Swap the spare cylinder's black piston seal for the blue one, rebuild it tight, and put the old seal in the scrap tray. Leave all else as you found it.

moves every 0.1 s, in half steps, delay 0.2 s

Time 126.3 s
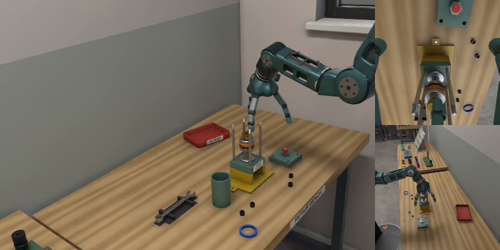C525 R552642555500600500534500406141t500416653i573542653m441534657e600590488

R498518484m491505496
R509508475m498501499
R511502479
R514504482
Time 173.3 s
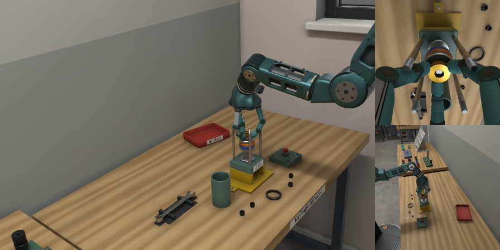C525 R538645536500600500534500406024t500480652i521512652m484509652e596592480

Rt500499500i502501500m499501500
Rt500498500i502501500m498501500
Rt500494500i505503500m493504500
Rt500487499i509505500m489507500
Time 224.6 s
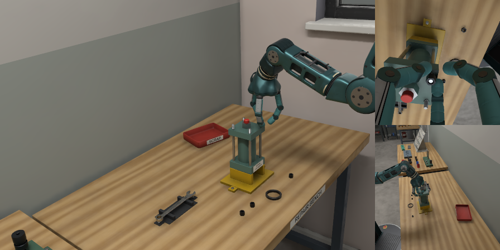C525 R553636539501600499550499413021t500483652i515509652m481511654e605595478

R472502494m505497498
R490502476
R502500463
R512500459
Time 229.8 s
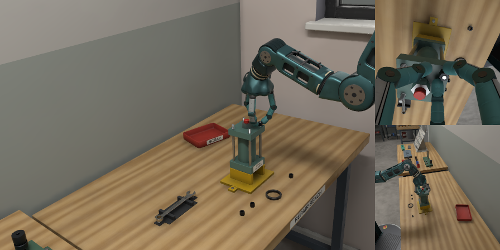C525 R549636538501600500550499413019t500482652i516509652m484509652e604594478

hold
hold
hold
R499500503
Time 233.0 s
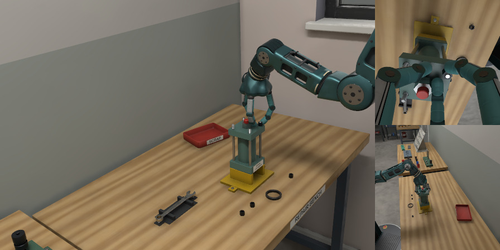C525 R547636539501600500549500413021t500482652i519511654m485509652e602594479

R523500498
R528502517i499500500
R533504528t500503499
R517502528
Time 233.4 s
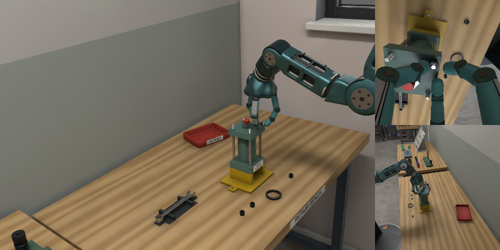C525 R551636535500600500550500413022t500478654i516509652m484509652e606595476

R492500523t500503499
R470498516t500501500
R458498514m503498499
R468502500t500499500m505497499
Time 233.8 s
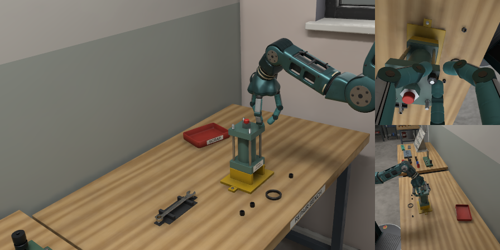C525 R551636539500600499550499413022t500483652i516509653m480512654e604594479

R486502480
R501498465
R508500456
R517502472m499500500
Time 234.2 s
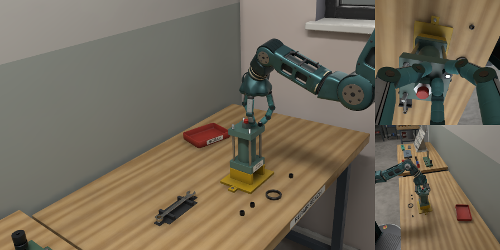C525 R548636538501600500550500413022t500482652i519511654m485509652e603594478

R523502498i497498499
R529502519i499499500
R533502528t500504499
R517502528
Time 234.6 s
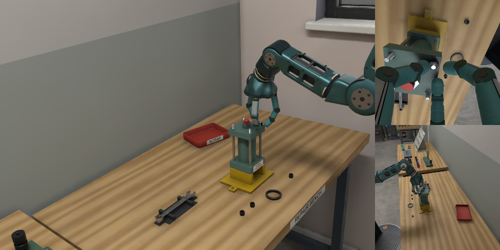C525 R551636535500600500550500413022t500478654i515509653m484509652e606595476

R492498523t500503499
R471498518t500501500
R460500514t500499500
R470502499m506497498
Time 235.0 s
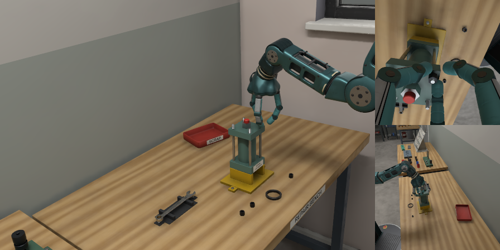C525 R551636539500600499550499413022t500483652i515509653m480512654e604594479

R488502481
R509498479m501500500
R519500484i498499498
R514500492i497498498
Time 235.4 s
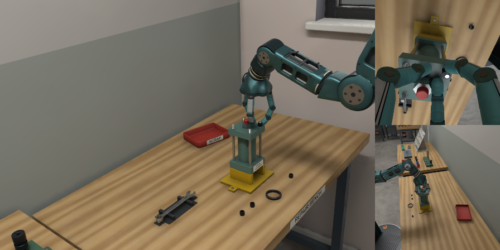C525 R548636539501600500549500413021t500482652i518511654m485509652e603594479

Ri499499499
hold
hold
hold
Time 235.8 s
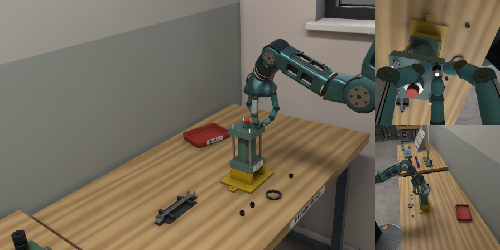C525 R550636537500600500549500413019t500482652i515509652m485509652e605595478

hold
R503498497
R503498497
hold
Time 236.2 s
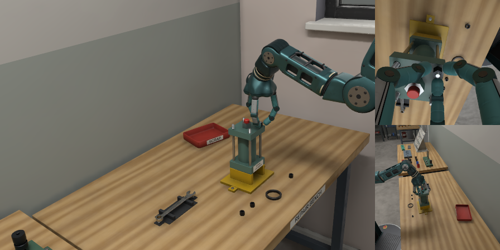C525 R550636537500600500549500413019t500482652i515509652m485509652e605595478

hold
R501488502t500499500i502501500m498501500
R502476499t500493500i507504500m493504500
R500468500t500489500i510506500m490506500
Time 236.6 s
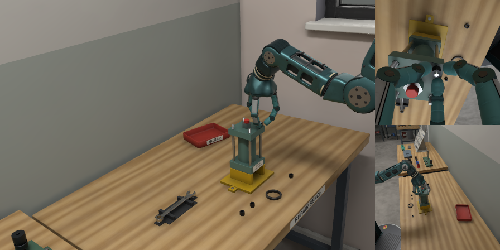C525 R550636537500600499549499413019t500481652i515509652m485509652e605595477

R504470499t500491500
R527496498500512500500
R551530497500524500500m498501500
R561562495500530500500
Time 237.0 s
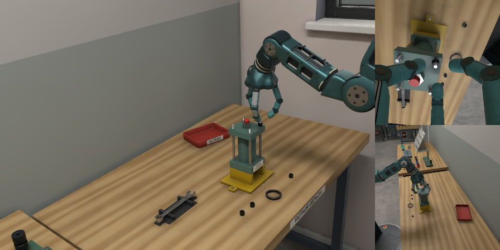C525 R551630537500600500549500413040t500471652i524514652m476514652e604594478

R560582494500530500500
R558592494500530500500
R554594494500532500500
R547596494500532500500
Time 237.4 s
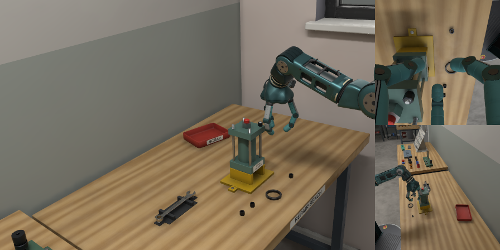C525 R566647535500600499525499403042t500471652i525515652m475515653e614598470

R542594496501530497500
R530578499502524499500
R516558498500518500500
R508530499
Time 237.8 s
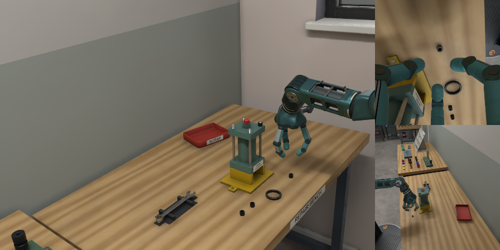C525 R574667534500600499504499400042t500471652i526515652m475515653e617598467

hold
hold
hold
hold
hold
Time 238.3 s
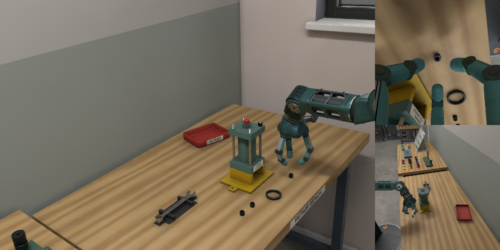C525 R575670534500600499500499400042t500471652i526515652m475515653e617598468

R498500501
hold
R498500501
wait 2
R499522498t500502500i498499500m503499500
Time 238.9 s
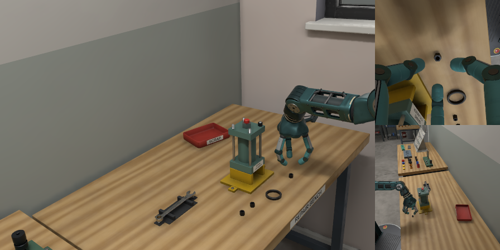C525 R575670534500600499500499400042t500471652i526515652m475515653e617598468

R499544498t500505500i496498500m504497500
R499550498
R499544498t500505500i496498500m504497500
R502534499t500505500i496498500m504497500
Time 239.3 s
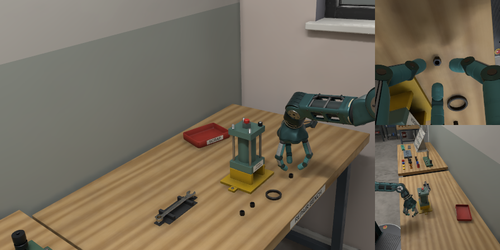C525 R575678534500600499500499400035t500475652i523513652m478513653e615598470

R502524499t500505500m504497500
R500516500t500505500i496498500m505497500
R498508501t500505500i496498500m505497500
R500504500t500505500i496498500m505497500
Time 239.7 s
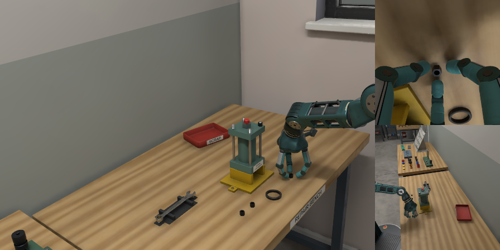C525 R575684534500600499500499400024t500481652i519511652m483510653e614597471

Rt500505500i496498500m505497500
Rt500505500i496498500m505497500
Rt500505500i496498500m505497500
Rt500505500i496498500m505497500
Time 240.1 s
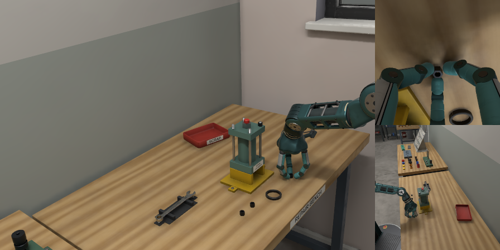C525 R575684534500600499500499400014t500486652i515509652m488507653e613597472

Rt500504498i495497497m506496496
Rt500512493i484491490m517490489
Rt500520487i474485481m526485479
Rt500522486i473484480m528484478
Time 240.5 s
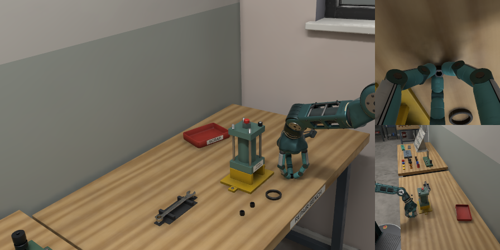C525 R575684534500600499500499400008t500489652i513507652m490506653e613597471

hold
hold
R500482500t500520487
R500460500502502499500
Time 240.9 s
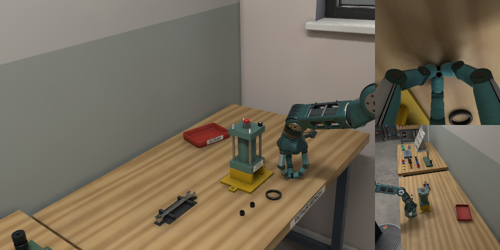C525 R575684534500600499500499400007t500490652i512507651m491505652e613597471

R497438499502512499500
R493422498500520500500
R488412498498526501500
R483406496500528500500
